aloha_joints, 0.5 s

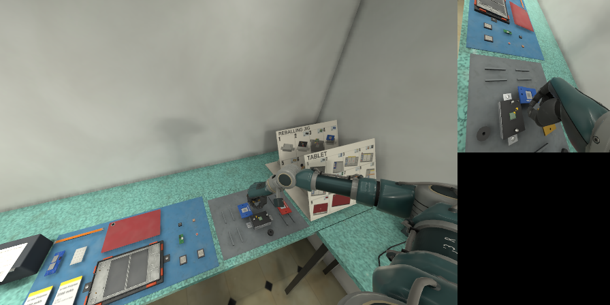R joints 61 80 -82 109 91 -41 -24, 453 -289 71, -6 -6 -100, 68 73 -8, 0, tips 16 40 122, 17 53 123, 6 44 73, -10 40 64, -22 39 59. Torso joints 768. Base. Camera 134 -38 651, 75 -29 -60, -37 -93 0
[1.059, 1.395, -1.431, 1.897, 1.597, -0.723, -0.424, 0.00, 0.016, 0.040, 0.122, 0.017, 0.053, 0.123, 0.006, 0.044, 0.073, -0.010, 0.040, 0.064, -0.022, 0.039, 0.059, 0.768, 0.000, 0.000, 0.000]

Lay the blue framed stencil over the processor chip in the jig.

[1.082, 1.267, -1.395, 1.697, 1.867, -0.949, -0.726, 0.38, 0.015, 0.009, 0.124, 0.015, 0.084, 0.125, 0.006, 0.044, 0.074, -0.010, 0.040, 0.067, -0.021, 0.040, 0.059, 0.768, 0.000, 0.000, 0.000]
